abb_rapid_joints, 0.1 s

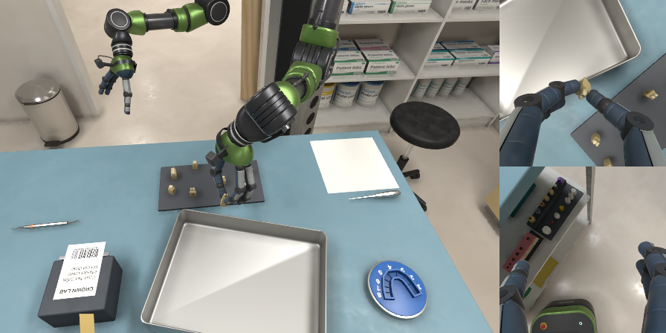R joints 12 2 97 46 -82 69, 581 -231 41, 49 0 -87, -2 -100 -1, 126, tips 0 -75 146, 12 74 147, -12 74 147. L joints 21 20 91 37 -100 75, 630 360 119, 35 15 -93, 7 -99 -14, 16, tips 0 13 146, 12 -11 147, -12 -29 147. Torso joints 711. Base. Camera 923 680 703, -50 -44 -75, -69 73 3
T_ROB_R: MoveAbsJ [11.9,2.3,96.6,45.9,-81.8,68.9], vmax, fine, tool0;
T_ROB_R: g_MoveTo 126.1;
T_ROB_R: Set_thumb [0.0,-74.8,145.6];
T_ROB_R: Set_index [11.5,73.6,146.7];
T_ROB_R: Set_middle [-11.5,73.6,146.7];
T_ROB_L: MoveAbsJ [20.6,19.9,90.6,37.1,-100.3,74.6], vmax, fine, tool0;
T_ROB_L: g_MoveTo 15.8;
T_ROB_L: Set_thumb [0.0,12.9,145.9];
T_ROB_L: Set_index [11.5,-11.4,147.1];
T_ROB_L: Set_middle [-11.5,-28.6,146.7];
Set_torso [710.7];
Set_base [0.0,0.0,0.0];

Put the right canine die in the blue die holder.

T_ROB_L: MoveAbsJ [23.7,21.6,88.6,33.4,-105.8,61.3], vmax, fine, tool0;
T_ROB_L: g_MoveTo 0.8;
T_ROB_L: Set_thumb [0.0,8.1,144.4];
T_ROB_L: Set_index [11.5,-4.0,144.2];
T_ROB_L: Set_middle [-11.5,-29.0,146.7];
Set_base [0.1,0.2,0.0];
